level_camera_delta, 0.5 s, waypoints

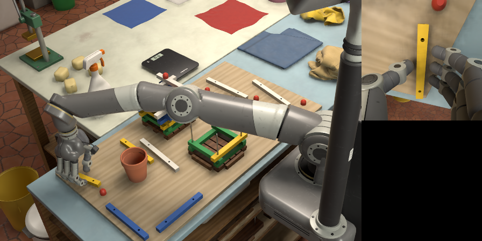R -443 1192 1184, 0 100 0, -50 0 -87, 28, tips 0 -27 176, 30 25 178, 0 24 178, -30 25 178. Base. Camera 1244, -6 64 77, 100 9 0

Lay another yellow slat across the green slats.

R500513500500500500496t500504500i500496500m500496500r500496500 B500500500
